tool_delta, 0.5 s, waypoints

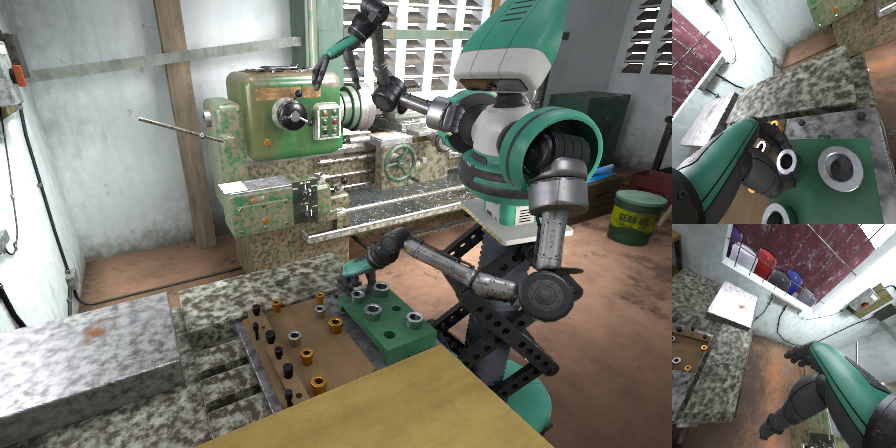R 3 97 1168, 0 100 0, -99 0 -11, 96, tips 15 -12 123, 21 106 124, 4 106 125, -13 107 122, -28 104 102. L 57 611 881, 0 100 1, 87 0 -49, 33, tips 16 -22 124, 24 -70 126, 6 -71 125, -10 -42 56, -22 -42 51. Base. Camera 683, 0 42 91, 100 1 0

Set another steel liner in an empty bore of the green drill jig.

R500500500 L492497478500500499508t500504500i500495500m500496500r500501504l501502502 B500500500
